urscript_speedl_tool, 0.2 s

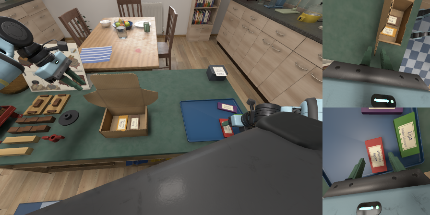R 375 521 266, 1 95 32, 100 1 -5, 68. L -351 319 353, 35 94 5, 7 3 -100, 25. Base. Head -19 54. Camera 577, 0 81 59, 100 0 0

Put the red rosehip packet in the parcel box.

speedl(in_tool([-0.038, 0.003, 0.104, 0.00, 0.00, 0.00]), a=5) # right
rq_move(97) # right
speedl(in_tool([0.000, 0.000, 0.000, 0.00, 0.00, 0.00]), a=5) # left
rq_move(197) # left
set_base([0.000, 0.000, 0.00])
set_head([0.00, 0.00])
